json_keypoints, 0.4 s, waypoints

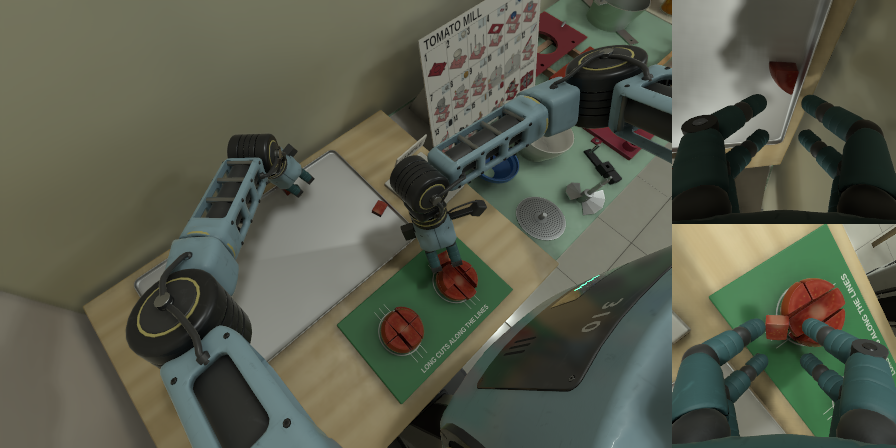R 264 -110 925, -36 -25 -90, -86 46 22, 31, tips 19 -24 131, 19 24 131, -19 23 131, -19 -23 131. L 600 31 901, 24 -39 -89, 96 24 15, 29, tips 18 23 132, 19 -23 131, -19 -22 131, -19 22 131. Base. Camera 198 206 1554, 34 -26 -90, -57 -82 2
{"right": {"points": [307.8, -80.8, 1033.0, 286.2, -122.1, 919.5, 242.4, -98.5, 930.8], "thumb": [18.8, -23.6, 130.9], "index": [18.6, 23.6, 131.1], "middle": [-18.6, 23.5, 130.9], "ring": [-18.6, -23.5, 130.9]}, "left": {"points": [571.9, 77.8, 1008.4, 623.9, 37.3, 905.2, 576.7, 25.6, 897.7], "thumb": [18.4, 22.7, 131.5], "index": [18.6, -22.7, 131.3], "middle": [-18.6, -22.2, 131.0], "ring": [-18.6, 22.2, 130.8]}, "base": [0.0, 0.0, 0.000]}

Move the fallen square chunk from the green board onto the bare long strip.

{"right": {"points": [309.8, -79.7, 1028.9, 287.4, -122.1, 916.0, 243.4, -98.7, 927.6], "thumb": [18.8, -23.3, 130.6], "index": [18.6, 23.1, 131.5], "middle": [-18.6, 22.7, 130.8], "ring": [-18.6, -22.7, 130.9]}, "left": {"points": [575.3, 78.6, 995.5, 622.9, 35.8, 891.9, 583.8, 26.4, 885.8], "thumb": [18.4, 18.7, 130.5], "index": [18.6, -18.3, 130.3], "middle": [-18.6, -19.0, 129.9], "ring": [-18.6, 19.9, 129.7]}, "base": [-0.2, -0.1, 0.000]}
